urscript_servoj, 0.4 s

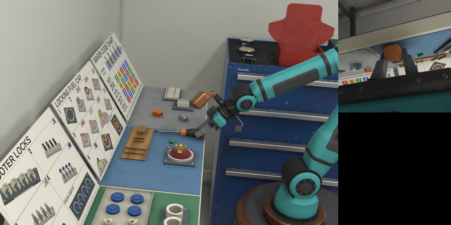R joints 8 -27 144 -15 20 20, 487 -78 823, 67 -18 -72, 26 96 0, 32. Camera 905 1481 1627, -17 -90 -41, -99 16 5
servoj([0.1352, -0.4762, 2.5129, -0.2629, 0.3493, 0.3447])
rq_move(181)

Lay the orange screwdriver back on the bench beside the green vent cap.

servoj([0.1363, -0.4763, 2.5143, -0.2615, 0.3488, 0.3425])
rq_move(150)
